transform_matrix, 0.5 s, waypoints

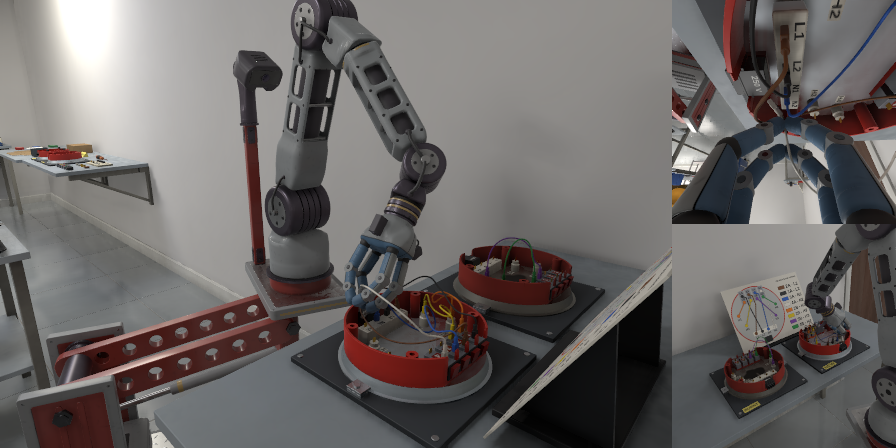R 300 -424 94, -57 -23 -79, 37 -93 1, 0, tips 18 -5 145, 18 8 146, -18 6 148, -18 -4 148. Base. Camera 23 -1037 414, 34 90 -27, 93 -36 -2
matrix: 0.733 0.369 -0.572 0.300 0.286 -0.929 -0.233 -0.424 -0.617 0.007 -0.787 0.094; gripper: 0.000; thumb: 0.018 -0.005 0.145; index: 0.018 0.008 0.146; middle: -0.018 0.006 0.148; ring: -0.018 -0.004 0.148
base: 0.000 0.000 0.000

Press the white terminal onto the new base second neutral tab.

matrix: 0.706 0.458 -0.540 0.300 0.360 -0.889 -0.284 -0.430 -0.610 0.006 -0.792 0.096; thumb: 0.018 -0.001 0.144; index: 0.018 0.002 0.144; middle: -0.018 -0.012 0.138; ring: -0.018 0.013 0.138
